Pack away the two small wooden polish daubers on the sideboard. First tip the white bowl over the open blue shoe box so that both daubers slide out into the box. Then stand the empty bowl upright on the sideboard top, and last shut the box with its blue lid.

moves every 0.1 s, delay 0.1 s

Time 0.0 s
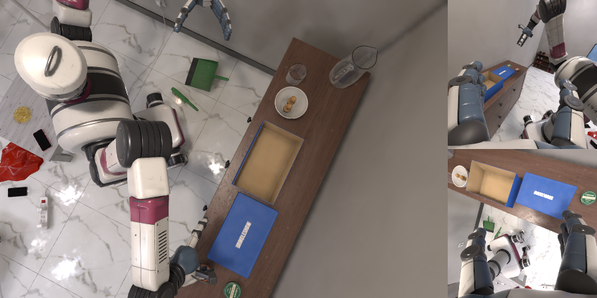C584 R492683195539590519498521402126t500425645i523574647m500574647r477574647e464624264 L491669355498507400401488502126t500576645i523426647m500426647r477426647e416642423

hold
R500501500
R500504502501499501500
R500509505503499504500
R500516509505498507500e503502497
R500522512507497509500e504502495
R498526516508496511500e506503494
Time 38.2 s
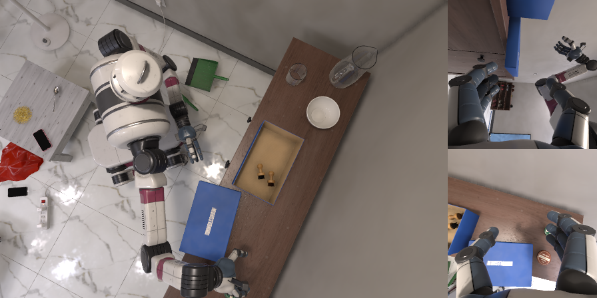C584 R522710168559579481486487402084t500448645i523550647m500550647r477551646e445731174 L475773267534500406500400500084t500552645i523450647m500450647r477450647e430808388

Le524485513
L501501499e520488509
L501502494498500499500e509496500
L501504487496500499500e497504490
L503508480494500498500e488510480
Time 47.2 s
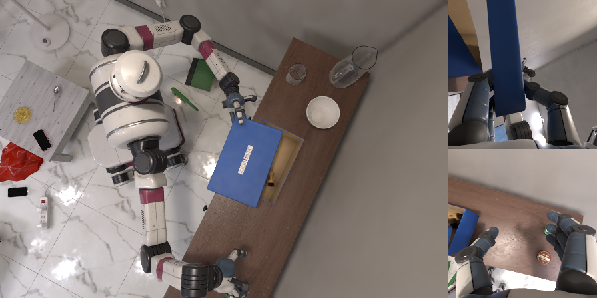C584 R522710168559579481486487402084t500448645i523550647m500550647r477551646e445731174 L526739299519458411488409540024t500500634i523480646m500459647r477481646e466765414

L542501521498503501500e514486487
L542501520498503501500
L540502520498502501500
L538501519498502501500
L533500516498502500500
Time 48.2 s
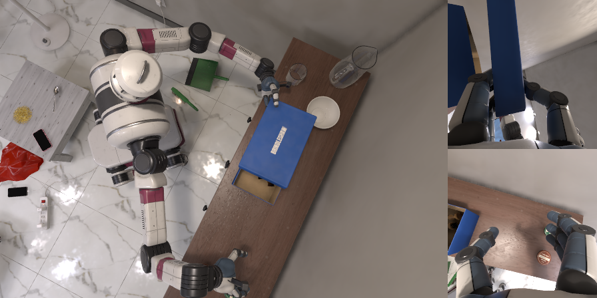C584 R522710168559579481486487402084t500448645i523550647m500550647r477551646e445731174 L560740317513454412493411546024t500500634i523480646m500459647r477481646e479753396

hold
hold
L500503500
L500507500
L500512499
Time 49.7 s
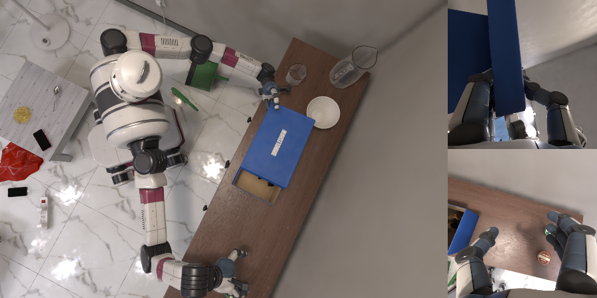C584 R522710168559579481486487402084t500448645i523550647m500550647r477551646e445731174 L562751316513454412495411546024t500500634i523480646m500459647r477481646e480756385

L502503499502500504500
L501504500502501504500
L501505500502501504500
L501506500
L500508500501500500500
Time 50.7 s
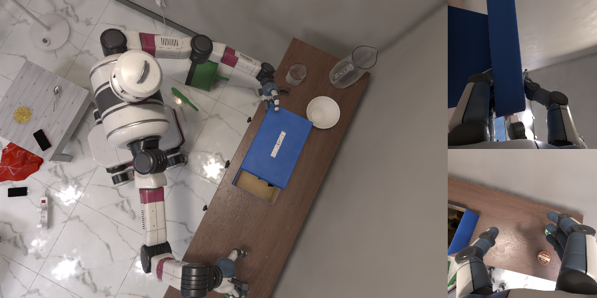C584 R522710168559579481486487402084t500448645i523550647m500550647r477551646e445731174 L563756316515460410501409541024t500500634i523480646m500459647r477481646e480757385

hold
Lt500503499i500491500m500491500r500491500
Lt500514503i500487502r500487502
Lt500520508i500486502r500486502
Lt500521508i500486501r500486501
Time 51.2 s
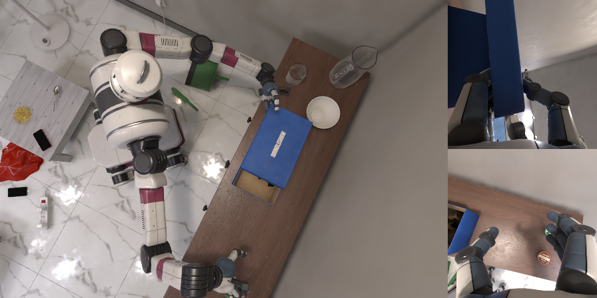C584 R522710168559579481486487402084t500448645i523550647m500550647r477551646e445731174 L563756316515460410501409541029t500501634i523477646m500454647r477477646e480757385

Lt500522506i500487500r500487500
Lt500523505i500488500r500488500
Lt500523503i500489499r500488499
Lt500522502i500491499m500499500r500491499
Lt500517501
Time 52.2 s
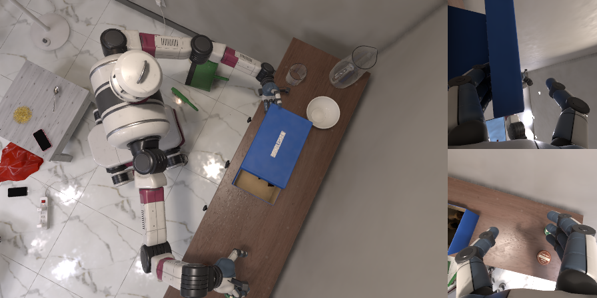C584 R522710168559579481486487402084t500448645i523550647m500550647r477551646e445731174 L563756316515460410501409541085t500552645i523449647m500449647r477450647e480757385

L500504505510498502500
L499504509513495503500
L498502515514492504500
L496500519514490505500
L496499521515488505500e483480550
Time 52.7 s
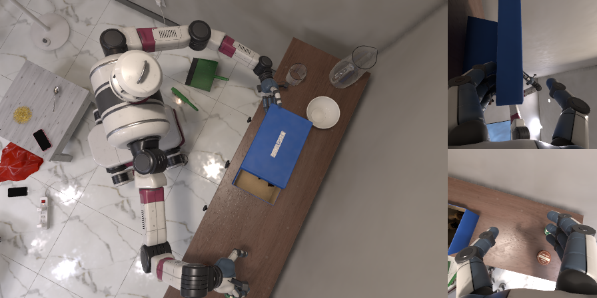C584 R522710168559579481486487402084t500448645i523550647m500550647r477551646e445731174 L563758319522477405504403524085t500552645i523449646m500449647r477450647e478751401

L496498522515488505500e483477544
L496497522514488504500e485472536
R501500501 L498497520514488505500e487468528
R503500508500499500500 L505495514513488505500e493466516
R506501517500498500500 L512494507512489504500
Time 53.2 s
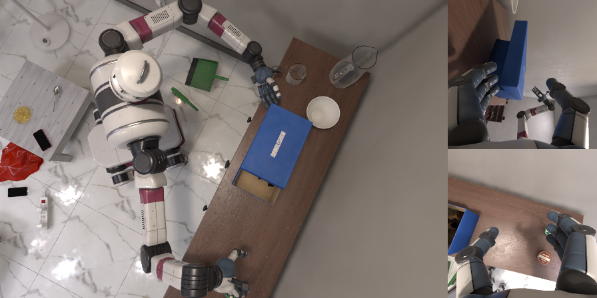C584 R522710168559579481486487402084t500448645i523550647m500550647r477551646e445731174 L562758330542502409509400502085t500552645i523449646m500449647r477450647e469738423

R512502529500497500500 L522494499511490504500
R515501539500496500500 L529491493511491504500
R516501545500495500500 L532489490510491504500
R517502547500495501500 L532489489510490504500
R518502548500495501500 L530490489509490504500
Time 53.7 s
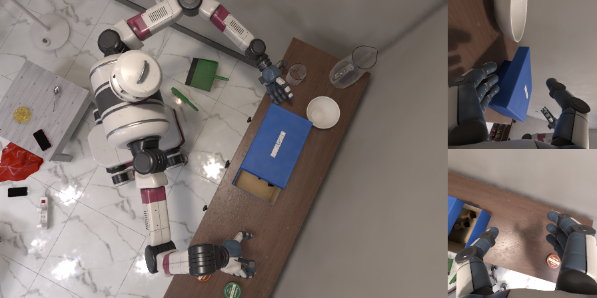C584 R528710185560579484492486401084t500448645i523550647m500550647r477551646e451729174 L574754330558525423519403483085t500552645i523449646m500449647r477450647e474720416

R518502548501495500500 L527491488508492503500
R518502548501494500500 L517493486506494502500
R518501548501494500500 L507495485504496501500
R518501548500494500500 L499497484
R518502548500495500500 L494498484
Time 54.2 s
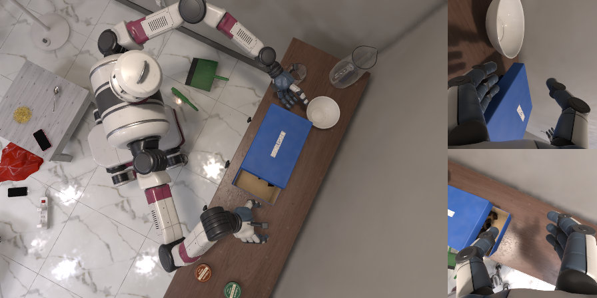C584 R537712211560579489501486401084t500448645i523550647m500550647r477551646e466724178 L585750324566537434526407474085t500552645i523449646m500449647r477450647e479707398

R518502548501495500500 L492499483
R517501548501495499500 L492499483
R517501547500494499500e529487517 L492498483
R518502547500494500500e527486518 L492498483r500499499
R518501548501495500500e527484521 L493498483
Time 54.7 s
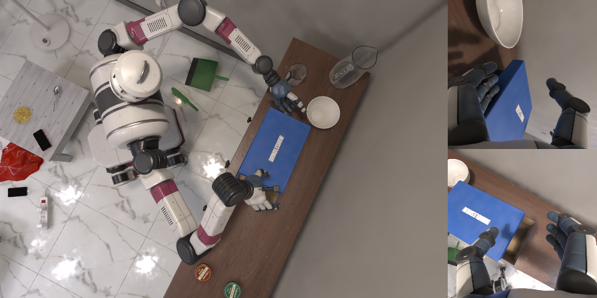C584 R546712237561579495510486402084t500448645i523550647m500550647r477551646e483719187 L581750315566537435526407474085t500552645i523449646m500449647r477450647e479704394

R517502547501495500500e528487524 L492499483
R515505541500495500500 L493499484
R512510533500496499500 L493499485r500500501
R508517520 L494500486
R503523509 L494499488
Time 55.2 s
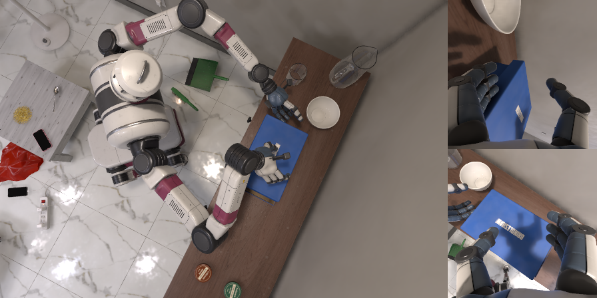C584 R555715260561579500518486403084t500448645i523550647m500550647r477551646e496713198 L578749307566537435526407474085t500552645i523449646m500449647r477449646e479702391

R501525502501499500500 L496499491
R500524500 L497500494
R500519500 L498500497
R500512500500500500500 L499500498
R500506500 Lr500500499
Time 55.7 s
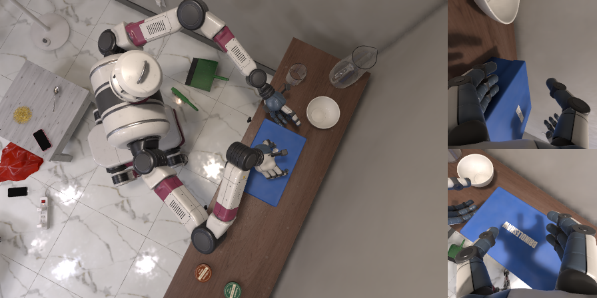C584 R556727262561579501519487403084t500448645i523550647m500550647r477551646e494717196 L576749303566537435526407474085t500552645i523449646m500449647r477449647e479701389

hold
Lr500501499
hold
R500501499
R500505499 L498500502r500500501
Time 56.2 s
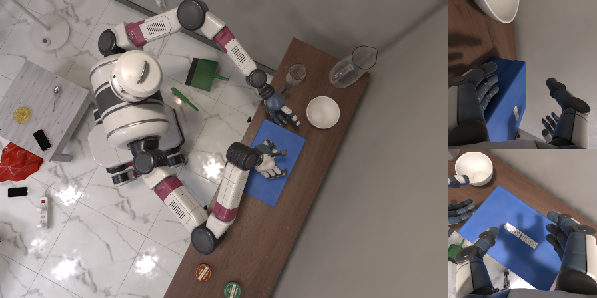C584 R556728262561579501519487403084t500448645i523550647m500550647r477551646e494718195 L576749302566537435526407474085t500552645i523449646m500449647r477449646e479701389

R499511500 L495500505
R499520500 L491499509
R500529499 L488498513
R500533498 L484495517
R499532498 L480490521
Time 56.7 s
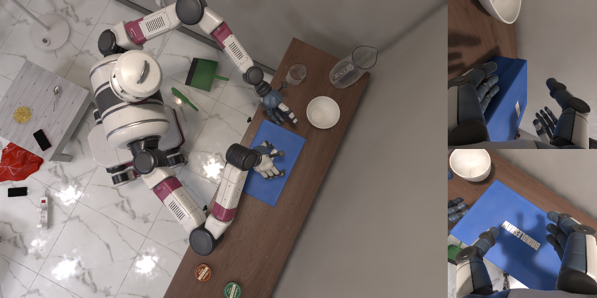C584 R555737262561579501519486403084t500448645i523550647m500550647r477551646e492720193 L572748306566537435526407474085t500552645i523449646m500449647r477449647e478700394

R499526499 L476485524
R499520500 L474481525
R500515500 L475481525
R500512500 L478482523
R500508500 L483487517
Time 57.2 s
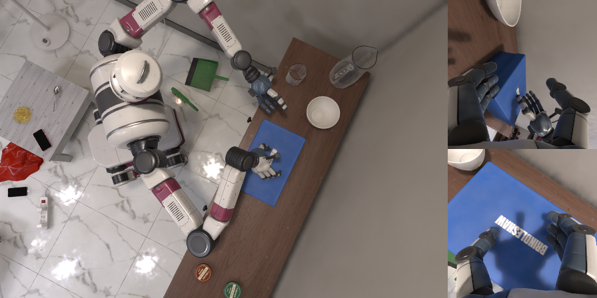C584 R555749262562579501519487403084t500448645i523550647m500550647r477551646e489724190 L560740318566537435526407474085t500552645i523449646m500449647r477449647e468692409

R500507500 L489492511
L496497505
R500506499r500499501
Rt500498500
hold
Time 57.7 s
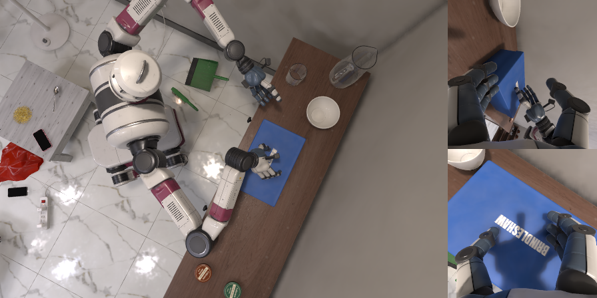C584 R555750262562578502519488403083t500449645i523550647m500550647r477551646e488724190 L554736323566537435526407474085t500552645i523449646m500449647r477449647e463688414

hold
Rr500498501
R500506499499500501500 L501499500
Rt500498500
L502499499
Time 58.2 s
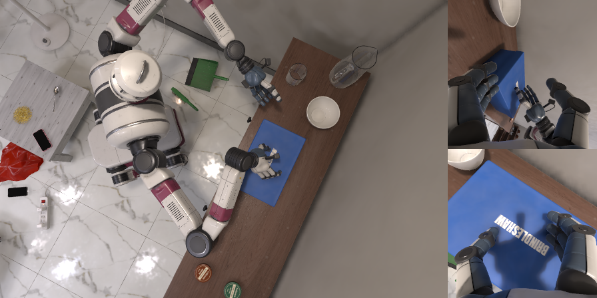C584 R555750262562578502518487403084t500448645i523550647m500550647r477551647e488724190 L554736323566537435526407474085t500552645i523449646m500449647r477449647e463688414

hold
hold
Rt500498500
R500506500
R500503500e502505501
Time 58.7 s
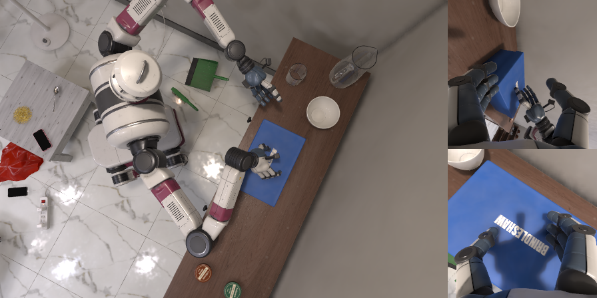C584 R555750262562578501518487403084t500448645i523550647m500550647r477551647e488724190 L555736323566537435526407474085t500552645i523449646m500449647r477449647e463688414

R500499500e502503501
R499490500
R497481500r500499500
R491474500t500501500r500501500
R484471500t500501500
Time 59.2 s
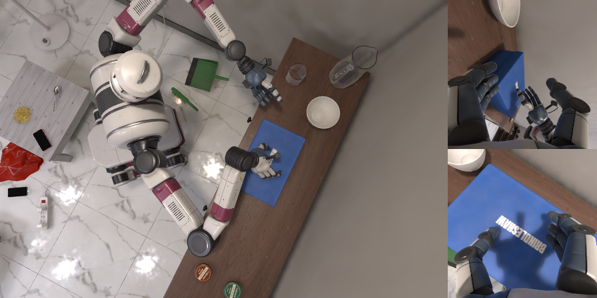C584 R554746262561579501519487403085t500447645i523550647m500550647r477549647e489724191 L555736323566537435526407474085t500552645i523449646m500449647r477449647e463687414

R474469500
R467467500
R463466500r500500499
R463466500
R465468500
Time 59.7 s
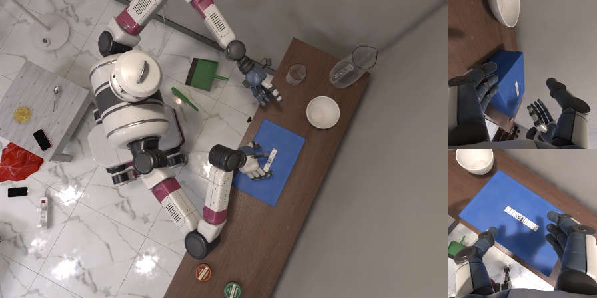C584 R540729261562578501519487403085t500447645i523550647m500550647r477550647e488718191 L555736323566537435526407474085t500552645i523449646m500449647r477449647e463687414

R468471500
R476479500
R485487500
R493494500
hold
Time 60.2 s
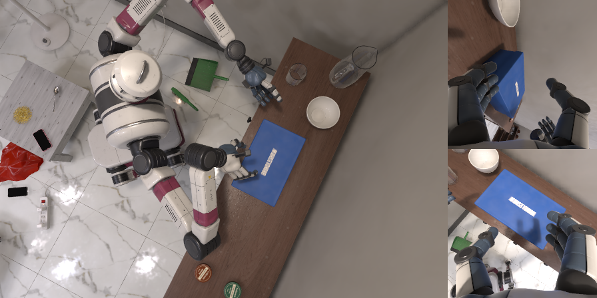C584 R526716261562579501519487403085t500447645i523550647m500550647r477550646e489712192 L555736323566537435526407474085t500552645i523449646m500449647r477449647e463687414

hold
hold
L495499504
L489496508
L480492515
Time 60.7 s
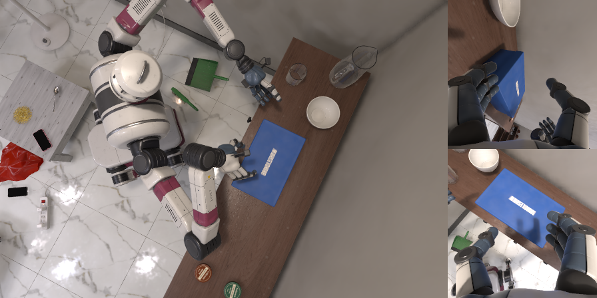C584 R525716261561579501519487403085t500447645i523550647m500550647r477550646e489711193 L553735324566537435526407474085t500552645i523449646m500449647r477449647e462687415

L473489520
L469487523
L470488522
L477491516
L485495511
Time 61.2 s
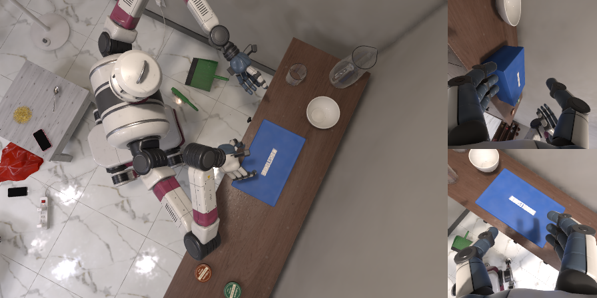C584 R525716261561579501519487403085t500447645i523550647m500550647r477550646e489711192 L539729335566537435526407474085t500552645i523449646m500449647r477449647e449682425

L493497505
hold
L500500500
hold
hold
hold
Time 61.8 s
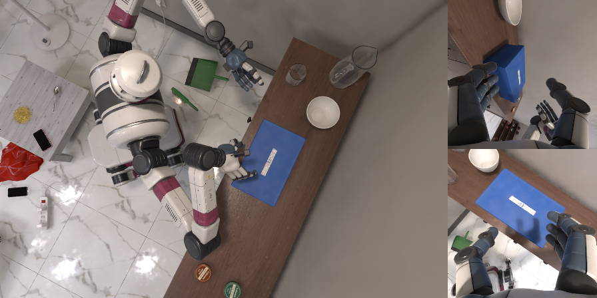C584 R525716261561579501519487403085t500447645i523550647m500550647r477550646e489711193 L536728337566537435526407474085t500552645i523449646m500449647r477449647e445680428

L500501500
hold
hold
hold
hold
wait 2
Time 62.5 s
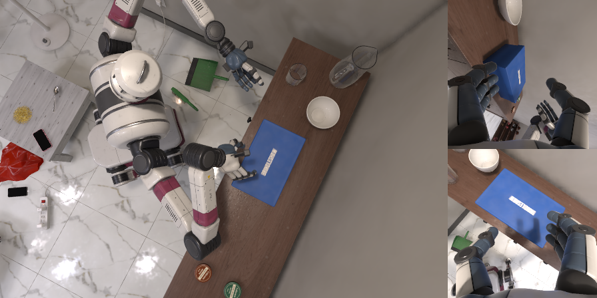C584 R525716261561579501519487403085t500447645i523550647m500550647r477550646e489711193 L536728337566537435526407474085t500552645i523449646m500449647r477449647e445680428

hold
hold
hold
hold
hold
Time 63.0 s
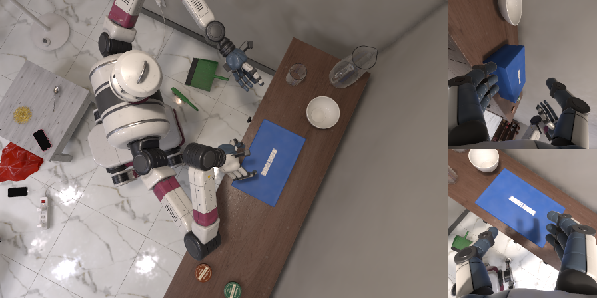C584 R525716261561579501519487403085t500447645i523550647m500550647r477550646e489711193 L536728337566537435526407474085t500552645i523449646m500449647r477449647e445680428

done
